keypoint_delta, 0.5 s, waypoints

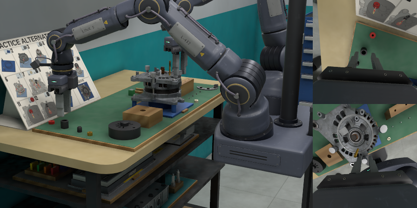R 83 393 1748, 0 100 0, 76 0 65, 22. L -286 480 1559, 0 100 0, 28 0 96, 38. Base. Camera 547, 0 28 96, 100 -1 0

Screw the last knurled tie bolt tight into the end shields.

R500500499542501487458500514 L500500500 B500500500
